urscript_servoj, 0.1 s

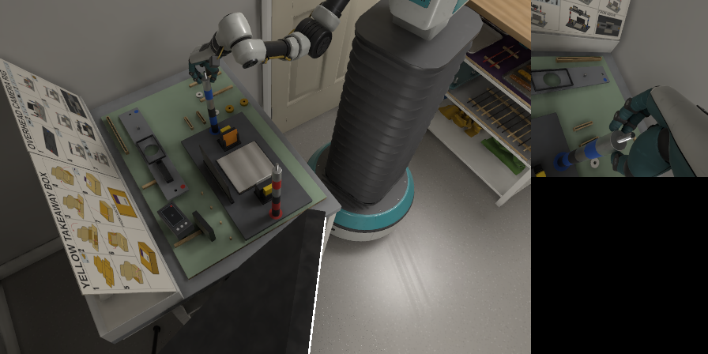R joints 43 4 76 -30 -99 53, 577 -355 1071, 0 0 -100, 41 -91 0, 18, tips 6 30 123, 23 64 125, 6 61 123, -10 42 57, -22 41 52. Torso joints 447. Base. Camera 1094 392 1948, -38 -37 -85, -69 73 -1
servoj([0.7446, 0.0714, 1.3312, -0.5270, -1.7272, 0.9313])
rq_move(207)
set_thumb([0.006, 0.030, 0.123])
set_index([0.023, 0.064, 0.125])
set_middle([0.006, 0.061, 0.123])
set_ring([-0.010, 0.042, 0.057])
set_little([-0.022, 0.041, 0.052])
set_torso([0.447])
set_base([0.000, 0.000, 0.0000])

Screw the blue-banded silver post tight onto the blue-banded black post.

servoj([0.6515, 0.1753, 1.5364, -0.1870, -1.6358, 0.4905])
rq_move(199)
set_thumb([0.008, 0.029, 0.123])
set_index([0.023, 0.065, 0.125])
set_middle([0.006, 0.063, 0.123])
